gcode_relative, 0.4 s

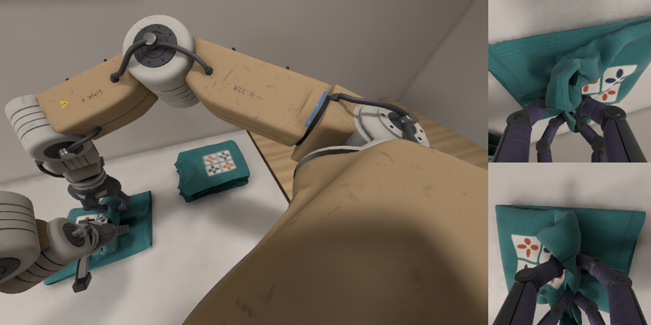R 496 -5 55, 18 18 -97, -55 -80 -25, 1, tips 0 -4 146, 0 13 145. L 442 30 54, 52 -9 -85, 55 80 25, 2, tips 0 5 146, 0 -13 145. Base. Head -54 49. Camera 74 -63 497, 38 -53 -76, -81 -58 0

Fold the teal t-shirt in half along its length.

T1 G91 G1 X-2.9 Y-6.7 Z0.0 A4.1 B-3.1 C-0.2 S0.0
T2 G91 G1 X-2.6 Y-5.3 Z-0.7 A4.1 B-3.0 C-0.2 S0.0
